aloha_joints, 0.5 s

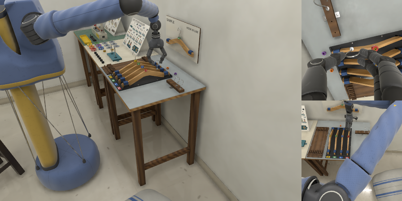R joints 109 35 -118 98 -72 13 -14, 808 -227 976, 0 -1 -100, -97 25 -1, 38, tips 0 -31 176, 15 32 178, -15 28 177. Torso joints 712. Base. Camera 152 -1672 1651, 32 78 -54, 91 -40 -4
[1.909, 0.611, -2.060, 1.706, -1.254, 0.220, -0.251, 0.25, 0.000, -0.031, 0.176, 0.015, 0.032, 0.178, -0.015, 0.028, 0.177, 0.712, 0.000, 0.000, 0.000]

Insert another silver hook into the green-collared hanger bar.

[1.980, 0.511, -2.039, 1.839, -1.240, 0.269, 0.022, 0.15, 0.000, -0.028, 0.176, 0.015, 0.026, 0.177, -0.015, 0.029, 0.177, 0.712, 0.000, 0.000, 0.000]
